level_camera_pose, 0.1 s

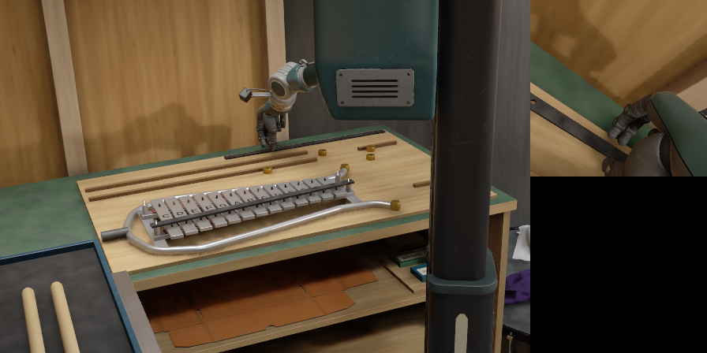R -23 661 1915, -1 100 4, -34 -4 94, 22, tips 15 28 125, 24 65 125, 6 65 126, -10 41 66, -21 39 59. Base. Camera 692, -2 37 93, 100 5 0
R494665729499600504466496594022t500500500i500500500m500500500r500500500l500500500 B500500500

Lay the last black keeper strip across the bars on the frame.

R494667729m500499500r500500499
